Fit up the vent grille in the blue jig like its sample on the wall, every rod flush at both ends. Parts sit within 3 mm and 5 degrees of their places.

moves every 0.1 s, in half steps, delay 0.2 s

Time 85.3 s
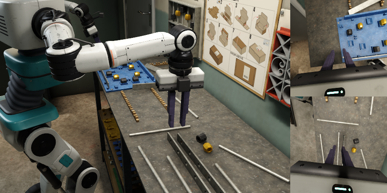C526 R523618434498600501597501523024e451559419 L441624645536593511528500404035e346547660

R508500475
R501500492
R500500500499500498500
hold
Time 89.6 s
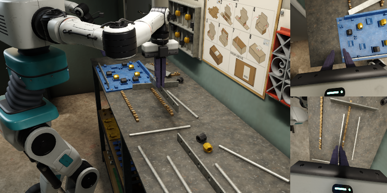C526 R512616513500600499596500529005e488551445 L441624645536593511528500404035e346546660

R484498611
R481500611
R481500611
R483500609
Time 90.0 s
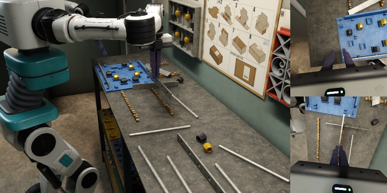C526 R508616537500600499596500529005e500548466 L441624645536593511528500404035e346547660

R483498609
R483500609
R483502609e501490607
R483502609
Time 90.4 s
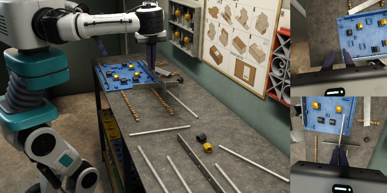C526 R504616561500600499596500529005e504547490 L441624645536593511528500404035e346547660

R484500611
R483500609
R483500609
R483502609
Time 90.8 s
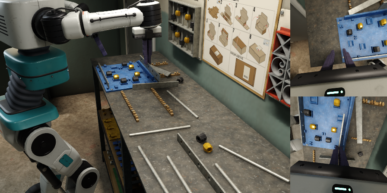C526 R500617586500600499596500529005e501547514 L441624645536593511528500404035e346547660

R484504608
R488516600
R489530583
R495540549
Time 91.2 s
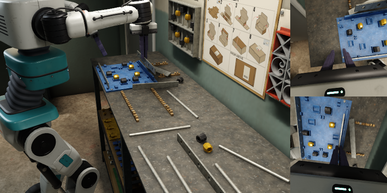C526 R496619609500600499596501529005e489549538 L441624645536593511528500404035e346547660

R500542516502500499500
R506526500
R505508496
hold
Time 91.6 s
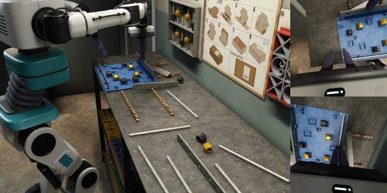C526 R495627619500600500596500529005e484554544 L441624645536593511528500404035e346547660

hold
R499510498
R497522497
R499528498
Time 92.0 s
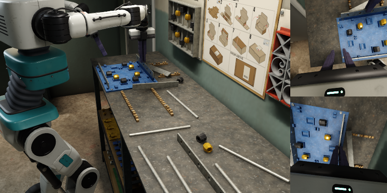C526 R495629618500600500596500528005e484555544 L441624645536593511528500404035e346547660

R500524500
R500512500
hold
hold
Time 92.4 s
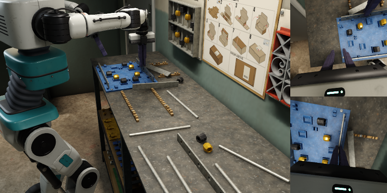C526 R495634618500600500596500529005e484557544 L441624645536593511528500404035e346547660

R499498498
hold
R500500500500500500512
hold
hold
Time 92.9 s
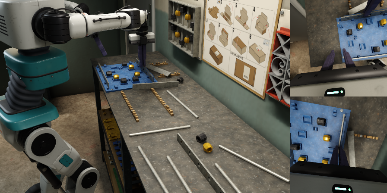C526 R495634618500600500596500529005e484557544 L441624645536593511528500404035e346547660

hold
hold
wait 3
R500478500
R502456496500502500525
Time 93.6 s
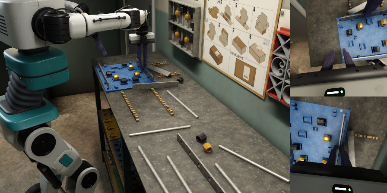C526 R495634618500600500596500529017e484557544 L441624645536593511528500404035e346547660

R522448479506512500500
R542456457510522499500
R559472439514532498500
R566486433517538499500
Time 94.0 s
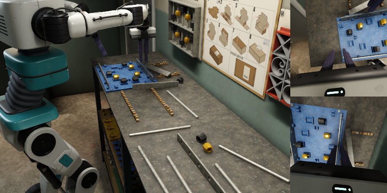C526 R499624614501600504598498520017e490552536 L441624645536593511528500404035e346547660

R571492429519538497500
R571496429519538497500
R570498428517538499500
R570500428517538499500
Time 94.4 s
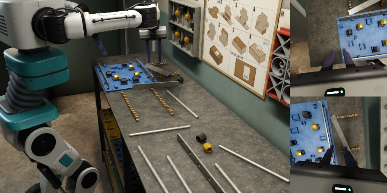C526 R514622598506598517599495491042e502551512 L441624645536593511528500404035e346547660

R572502428517538499500e511500404
R572504428517538499500
R568508432517538499500
R560514438514534498500
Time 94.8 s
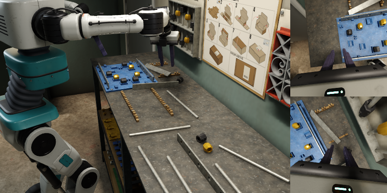C526 R530622583514595528593497462042e504552491 L441624645536593511528500404035e346546660

R539524462509520498500
R515534484
R503526497500502500500
hold
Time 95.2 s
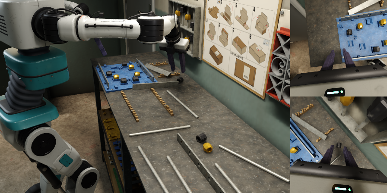C526 R539627574520593532585500448042e503555481 L441624645536593511528500404035e346547660

hold
hold
R502514506
R506530510
R508538512
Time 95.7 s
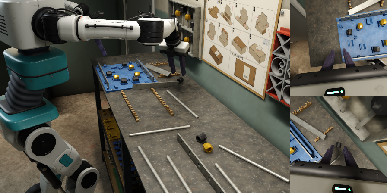C526 R539628574520593532585500447042e504556482 L441624645536593511528500404035e346546660

R507538515
R508532512500500497500
R506524508
R503512503
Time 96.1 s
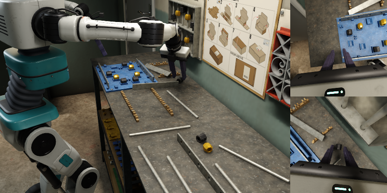C526 R540637577520593531585500447042e504559486 L441624645536593511528500404035e346546660

hold
R500500500
R500500500500500500460
R500500500500500500460
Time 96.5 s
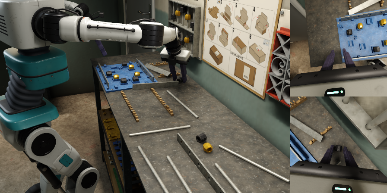C526 R541639577521593532585499447042e504560486 L441624645536593511528500404035e346546660

R500500500500500500460
R500500500500500500463
hold
hold
hold
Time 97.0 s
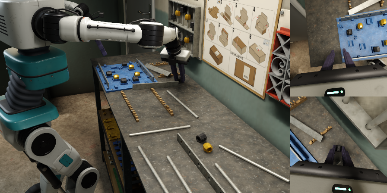C526 R541639577521593532585499447026e504560486 L441624645536593511528500404035e346546660

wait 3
R500474500
R498446501501502502500
R491420508501506502500e502464496
R475412516500510500500e502460506
R446436535498520501500e502470527
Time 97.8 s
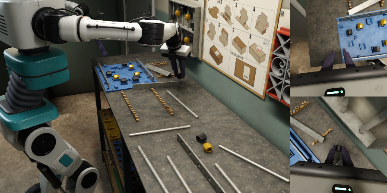C526 R540629578521592532584500445026e504556485 L441624645536593511528500404035e346547660

R422470551498530501500e502480548
R410492558499536498500e500486571
R409496559500538500500e495486578
R407498558501538502500e490492587
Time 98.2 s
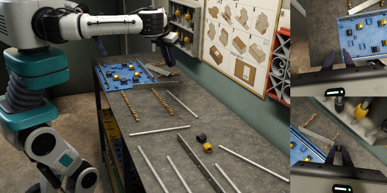C526 R525620588527593526571499430026e504550495 L441624645536593511528500404035e346546660

R407500558501536502500
R406502559500536500500
R409510557500538500500
R415516554502534499500
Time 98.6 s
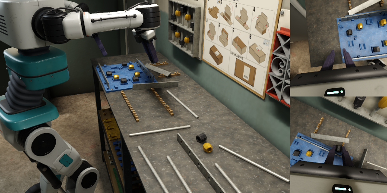C526 R505620600533593518549499413026e501550516 L441624645536593511528500404035e346546660

R425528545501530502500
R457540526501518502500
R487544509
R500530500
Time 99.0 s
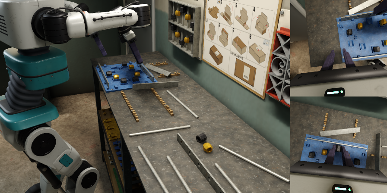C526 R489626610536593511529500404026e493553533 L441624645536593511528500404035e346546660

hold
hold
hold
R500514500500502500500
R497528500
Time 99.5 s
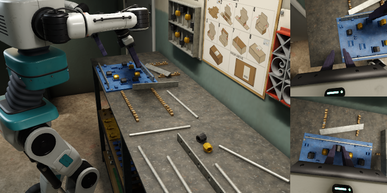C526 R489630610536593511529500404026e492555533 L441624645536593511528500404035e346546660

R497532500
R500524500
R500514500
hold
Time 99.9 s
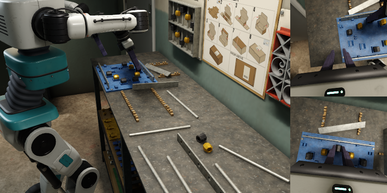C526 R489635610536593511528500404026e492558534 L441624645536593511528500404035e346547660

hold
hold
R500500500500500500510
hold
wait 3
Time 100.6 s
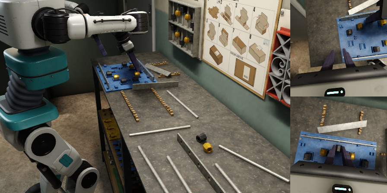C526 R489636610536593511528500404026e492559534 L441624645536593511528500404035e346547660

hold
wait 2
R500476500
R499450496498498501489
R505436475498494501500e519458473
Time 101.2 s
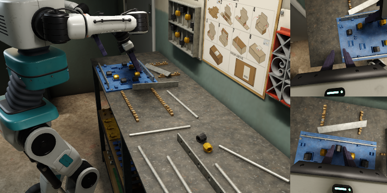C526 R489636610536593511528500404036e492558534 L441624645536593511528500404035e346547660

R514438449496488501500
R520458422494480502500
R523482404493476504500
R526494394493476504500
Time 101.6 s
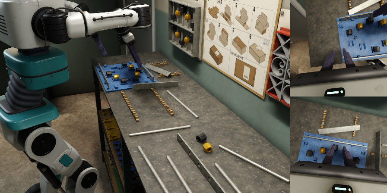C526 R491623602535593512535499406025e498550523 L441624645536593511528500404035e346546660

R526494394493474504500
R526496394493474504500
R526496394493476504500
R526496394493476504500e495492380
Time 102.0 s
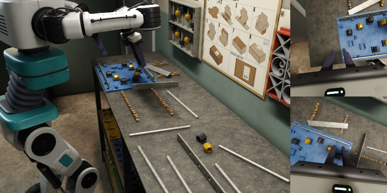C526 R496621580530594514553496415025e504549497 L441624645536593511528500404035e346546660

R524494396493474504500
R524494396493474504500
R526494394491474505500
R526496394490476503500
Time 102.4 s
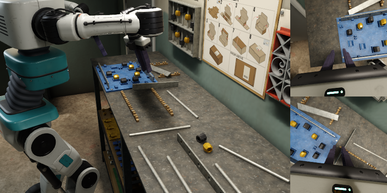C526 R502619557525596515568494427025e501549470 L441624645536593511528500404035e346547660

R526498394491476502500
R526498394493474504500
R526498394493474504500
R526498394493474504500
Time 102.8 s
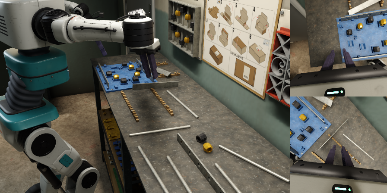C526 R507619533520597514581492442025e489552446 L441624645536593511528500404035e346547660

R526498394493474504500
R526498394491474502500
R526500394491474502500
R526502394493474504500e441514461
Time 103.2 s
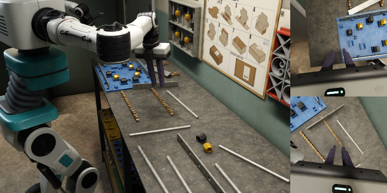C526 R513618510514598513591492459025e473554430 L441624645536593511528500404035e346547660

R527502393493474504500e447518469
R527502393491474502500e456514477
R526502394491474502500e464508483
R526502394493474504500e470502486
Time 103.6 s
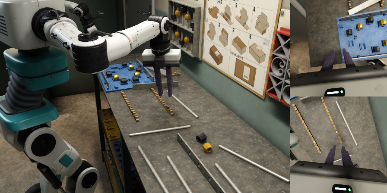C526 R519618487510599511597493478025e461558423 L441624645536593511528500404035e346547660

R526502394493474504500e475502490
R526504394491474502500e479502491
R524504393491474502500e488500495
R527502393493474504500e496498498
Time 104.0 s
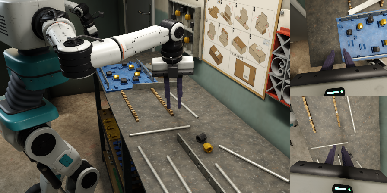C526 R524619463505600507600495497025e456558420 L441624645536593511528500404035e346547660

R527502393493474504500e504498502
R525502397493474501500
R523502404493476501500
R520502422493480501500
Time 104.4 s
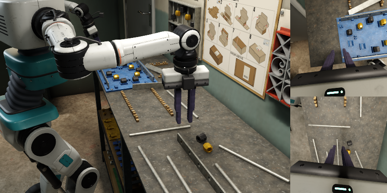C526 R530619440501600504599498517025e456558420 L441624645536593511528500404035e346546660

R516502447494486502500
R509500474
R503500492499498498500
R500500500
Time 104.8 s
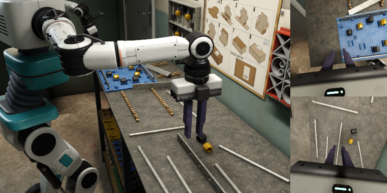C526 R533620425499600501596500529025e459556421 L441624645536593511528500404035e346547660

hold
R501504502
R505524493
R505546488498498501500
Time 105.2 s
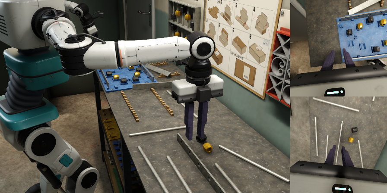C526 R533620425500600500595499530025e458556421 L441624645536593511528500404035e346546660

R505560488e507510505
R505564490
R503554495499500498500
R500540500
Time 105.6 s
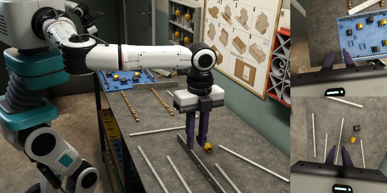C526 R534630423500600500595501531025e460557422 L441624645536593511528500404035e346546660

R501520502
R500506500
hold
R499500498500500500475
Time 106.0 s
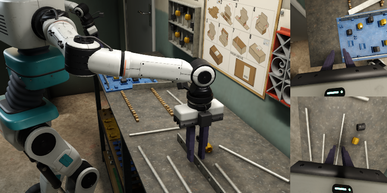C526 R535637422500600499595500531025e461557422 L441624645536593511528500404035e346546660

hold
hold
hold
hold
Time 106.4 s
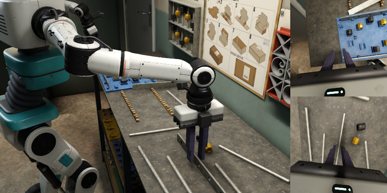C526 R535638422500600499595500531005e460557422 L441624645536593511528500404035e346546660

hold
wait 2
R500476500
R500450503502500499500
R496424511
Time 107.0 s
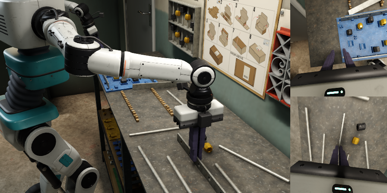C526 R535636422500600499595500531005e460557422 L441624645536593511528500404035e346546660

R492412525500500500500e488500495
R481434555e488504495
R471466583e488506495
R466486599
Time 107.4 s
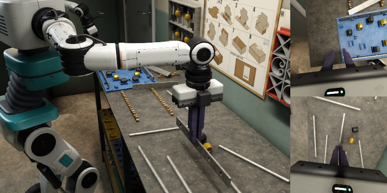C526 R532620428500600500595500530005e457557421 L441624645536593511528500404035e346547660

R463494602
R462496603
R463496605e508502503
R466496605e521502509
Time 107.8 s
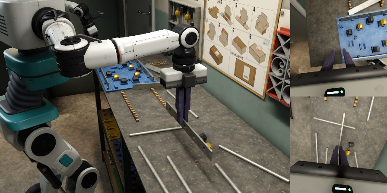C526 R525618450501600499595500530005e456557420 L441624645536593511528500404035e346547660

R466496605e525500510
R465496604e530498514
R463496602e541492520
R463496602e546494526
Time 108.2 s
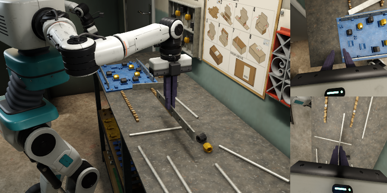C526 R517618472501600499595500530005e461557423 L441624645536593511528500404035e346546660

R462496603501502502500
R465494604
R463498602
R465498604
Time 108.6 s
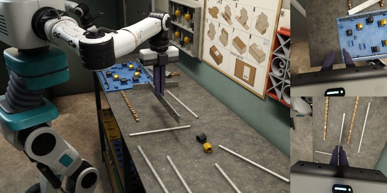C526 R509617495500600499596500529005e473554429 L441624645536593511528500404035e346546660

R465498601
R465498601
R463498602
R463498602
